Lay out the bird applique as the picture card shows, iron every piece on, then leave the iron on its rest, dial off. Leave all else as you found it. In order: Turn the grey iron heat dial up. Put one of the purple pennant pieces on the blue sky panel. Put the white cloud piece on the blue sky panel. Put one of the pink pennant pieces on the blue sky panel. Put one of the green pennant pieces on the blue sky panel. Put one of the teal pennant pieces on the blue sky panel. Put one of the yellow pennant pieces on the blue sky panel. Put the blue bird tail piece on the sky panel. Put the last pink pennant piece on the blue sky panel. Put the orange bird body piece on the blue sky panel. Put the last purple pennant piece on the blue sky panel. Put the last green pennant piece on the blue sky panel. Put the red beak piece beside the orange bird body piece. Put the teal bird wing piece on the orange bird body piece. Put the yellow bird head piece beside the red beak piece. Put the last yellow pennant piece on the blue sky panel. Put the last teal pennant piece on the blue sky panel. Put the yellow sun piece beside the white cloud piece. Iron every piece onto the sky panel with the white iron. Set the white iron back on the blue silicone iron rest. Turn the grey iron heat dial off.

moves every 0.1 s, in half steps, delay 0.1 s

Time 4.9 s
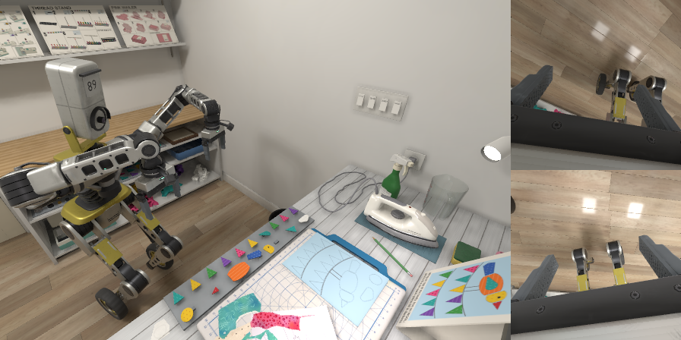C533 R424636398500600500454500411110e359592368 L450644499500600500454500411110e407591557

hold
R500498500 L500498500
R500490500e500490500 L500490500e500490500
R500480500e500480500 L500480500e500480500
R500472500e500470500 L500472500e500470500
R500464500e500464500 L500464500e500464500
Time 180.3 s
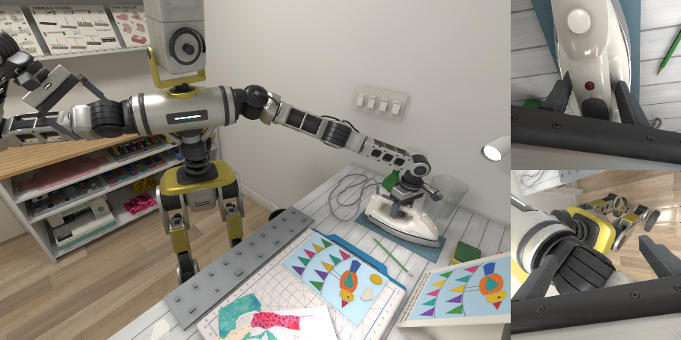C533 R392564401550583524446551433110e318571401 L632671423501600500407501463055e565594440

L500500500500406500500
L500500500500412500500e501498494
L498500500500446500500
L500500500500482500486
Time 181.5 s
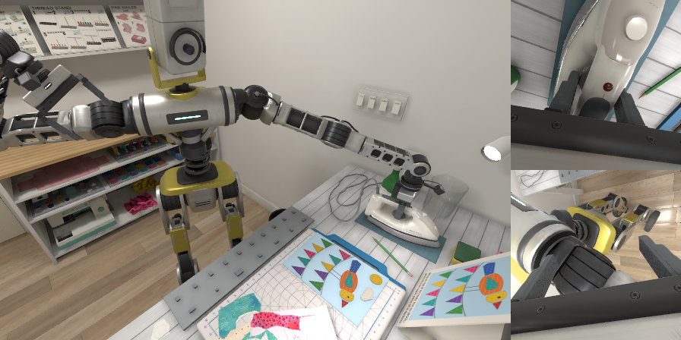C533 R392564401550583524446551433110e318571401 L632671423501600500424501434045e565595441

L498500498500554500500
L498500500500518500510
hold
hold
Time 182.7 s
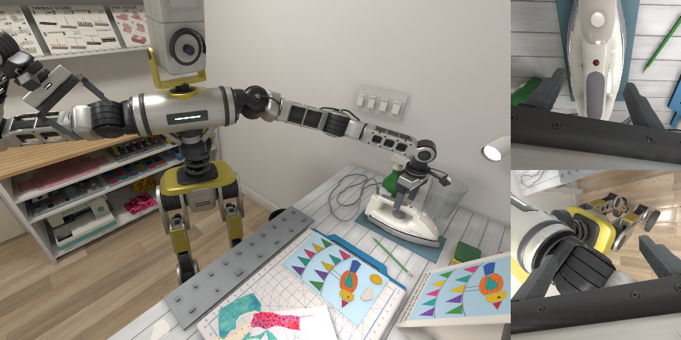C533 R393564401550583524446551433110e318571401 L632653423501600500417501445094e568588455

L439410512500482500500e498380583
L423430513e486360571
L423450511e478380547
L441466514e479418529
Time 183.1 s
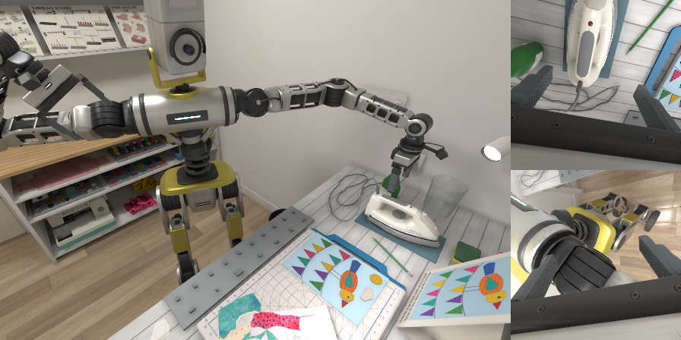C533 R392564401550583524446551433110e318571401 L618632426502600501426502433110e566558476

L466482509
L488492502500500502500
L498498500
hold
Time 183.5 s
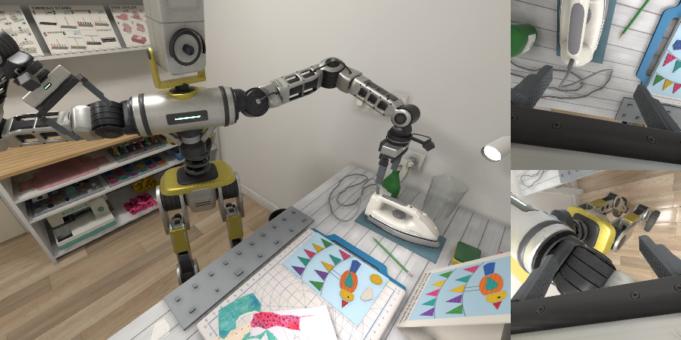C533 R392564401550583524446551433110e318571401 L611629427501600500426501432110e564552478

hold
hold
hold
hold
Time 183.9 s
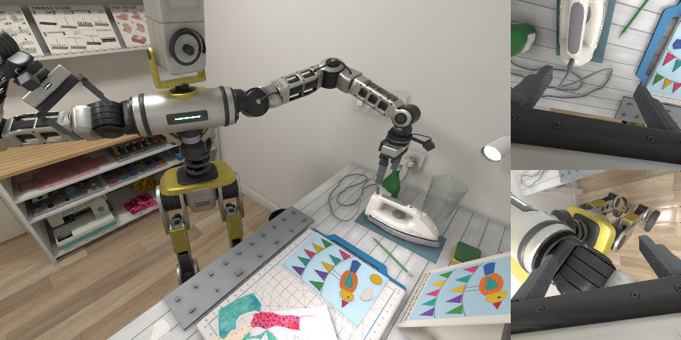C533 R392564401550583524446551433110e318571401 L611629427500600500426501432110e564552478

hold
hold
hold
hold
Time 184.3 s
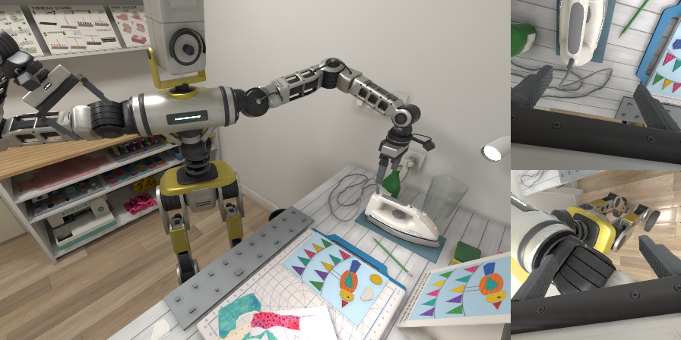C533 R392564401550583524446551433110e318571401 L611629427500600500426501432110e564552478

done
